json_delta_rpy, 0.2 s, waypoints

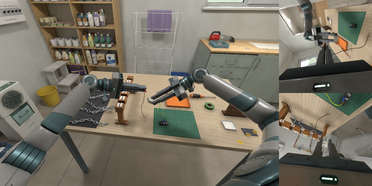R 560 -360 188, 36 74 -57, -93 32 -17, 24. L 595 -310 261, -24 -94 -25, 19 21 -96, 4. Camera 132 -44 633, 71 -37 -60, -47 -88 0

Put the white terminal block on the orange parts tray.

{"right": {"position": {"x": -37.4, "y": 27.2, "z": 27.0}, "rotation": {"roll": 7.9, "pitch": -7.4, "yaw": 5.0}, "grip": 0.00}, "left": {"position": {"x": -3.2, "y": -4.3, "z": -11.9}, "rotation": {"roll": -9.3, "pitch": -4.6, "yaw": 0.9}, "grip": 0.00}}
